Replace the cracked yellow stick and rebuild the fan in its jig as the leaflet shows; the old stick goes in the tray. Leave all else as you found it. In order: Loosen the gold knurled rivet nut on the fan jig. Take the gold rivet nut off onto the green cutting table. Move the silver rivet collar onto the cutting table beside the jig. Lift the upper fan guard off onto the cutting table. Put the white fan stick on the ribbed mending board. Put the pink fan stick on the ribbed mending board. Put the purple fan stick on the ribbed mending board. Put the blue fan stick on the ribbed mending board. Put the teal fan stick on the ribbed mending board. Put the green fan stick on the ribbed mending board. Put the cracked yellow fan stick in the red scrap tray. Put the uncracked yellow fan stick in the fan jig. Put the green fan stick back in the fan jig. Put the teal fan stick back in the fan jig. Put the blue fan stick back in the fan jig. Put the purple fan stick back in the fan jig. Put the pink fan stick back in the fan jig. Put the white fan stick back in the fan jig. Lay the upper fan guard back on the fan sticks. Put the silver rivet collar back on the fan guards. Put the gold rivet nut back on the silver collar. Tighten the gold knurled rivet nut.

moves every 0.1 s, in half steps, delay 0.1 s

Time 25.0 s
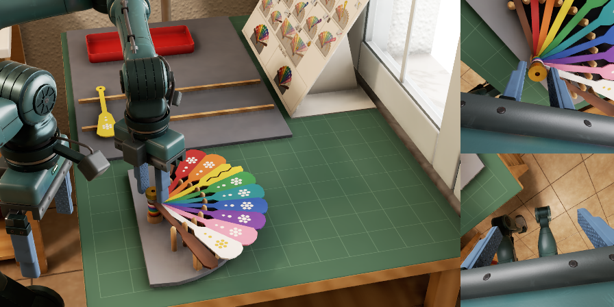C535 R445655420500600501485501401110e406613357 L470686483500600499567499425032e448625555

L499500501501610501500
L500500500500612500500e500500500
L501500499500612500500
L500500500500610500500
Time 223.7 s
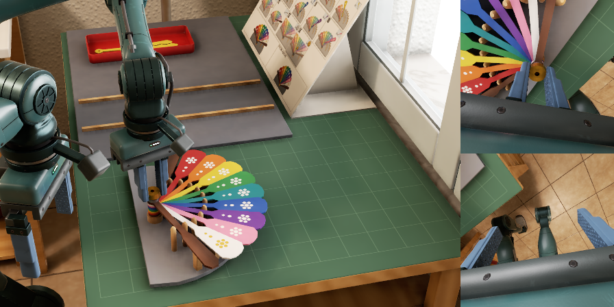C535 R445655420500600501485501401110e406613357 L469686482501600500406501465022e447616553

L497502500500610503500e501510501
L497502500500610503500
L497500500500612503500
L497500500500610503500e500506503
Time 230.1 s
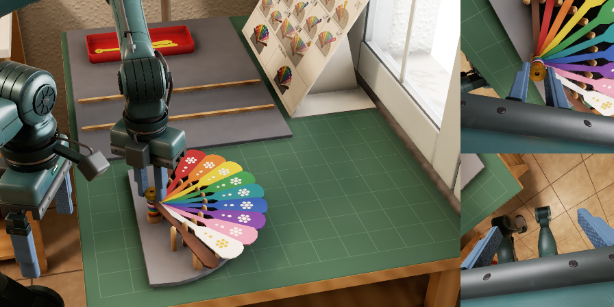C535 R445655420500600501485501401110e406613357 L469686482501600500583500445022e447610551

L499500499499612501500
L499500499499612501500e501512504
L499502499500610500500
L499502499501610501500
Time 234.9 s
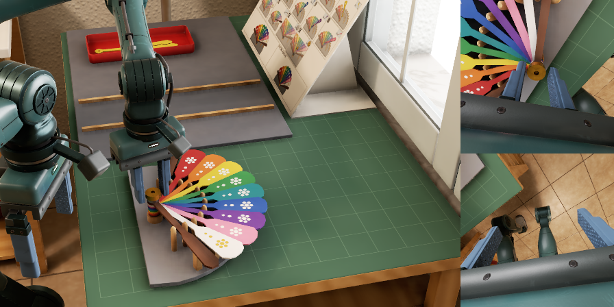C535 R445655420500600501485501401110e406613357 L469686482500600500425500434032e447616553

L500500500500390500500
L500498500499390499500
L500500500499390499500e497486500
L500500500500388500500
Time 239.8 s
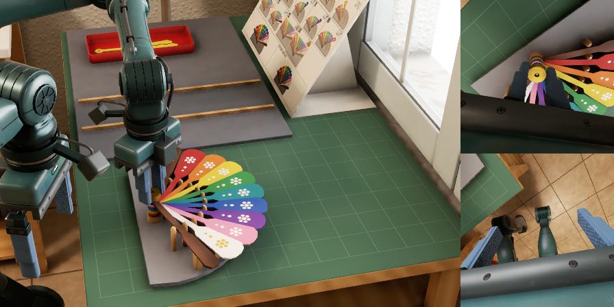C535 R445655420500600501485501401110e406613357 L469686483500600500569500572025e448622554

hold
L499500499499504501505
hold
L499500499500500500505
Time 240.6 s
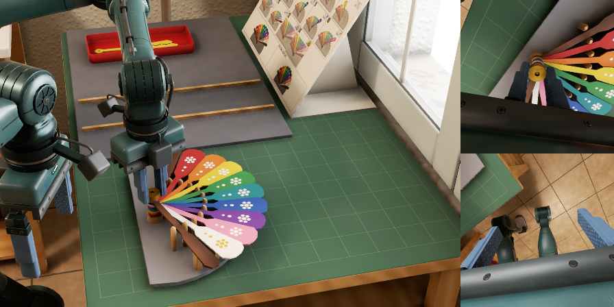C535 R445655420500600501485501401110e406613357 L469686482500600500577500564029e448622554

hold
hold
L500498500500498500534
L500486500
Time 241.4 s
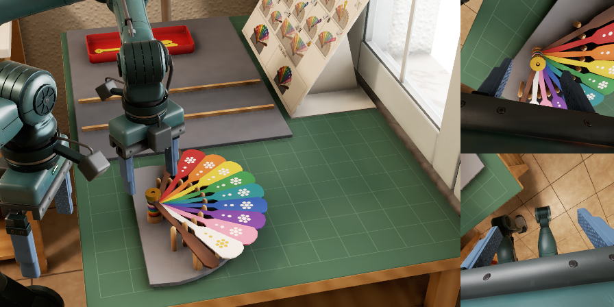C535 R445655420500600501485501401110e406613357 L469674482500600500577500564070e447616554

L503406500
L501430501
L500456500
L500480500
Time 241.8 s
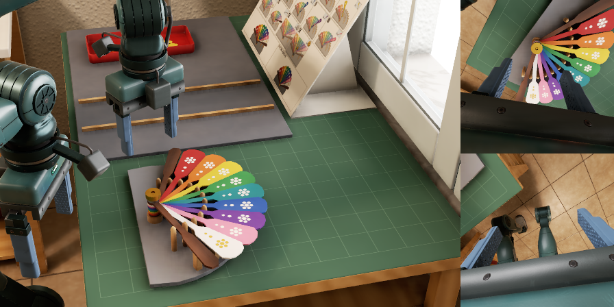C535 R445655420500600501485501401110e406613357 L469659483500600500577500564070e446610554

hold
hold
hold
hold
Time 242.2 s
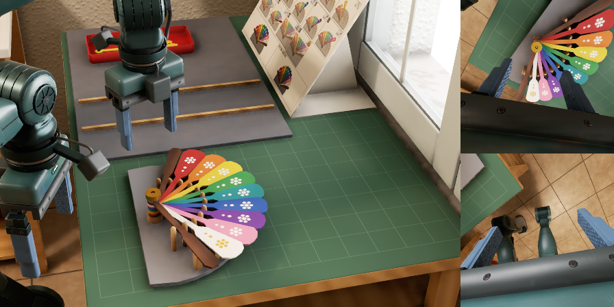C535 R445655420500600501485501401110e406613357 L469657483500600500577500564070e445609554

hold
hold
hold
hold
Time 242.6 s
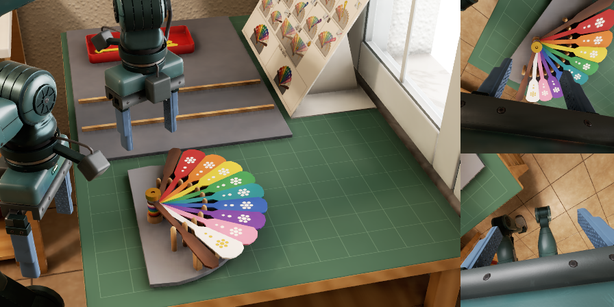C535 R445655420500600501485501401110e406613357 L469657483500600500577500564070e445609553

done
